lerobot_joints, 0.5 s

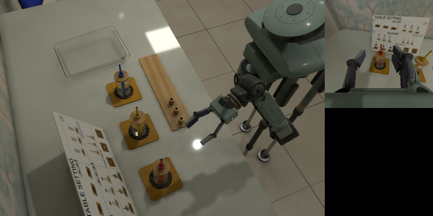R joints -84 101 33 99 105 84 -28, 693 299 1322, 91 22 -35, 24 -97 0, 70. Torso joints 599. Base. Camera 991 685 2236, -21 -48 -85, -93 37 2
{"j1.pos": -84.1, "j2.pos": 101.2, "j3.pos": 33.1, "j4.pos": 98.8, "j5.pos": 105.1, "j6.pos": 83.9, "j7.pos": -28.5, "grip.pos": 58, "t1.pos": 598.9, "forward.pos": 0.0, "left.pos": 0.0, "turn_left.pos": 0.0}

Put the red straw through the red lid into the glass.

{"done": true}
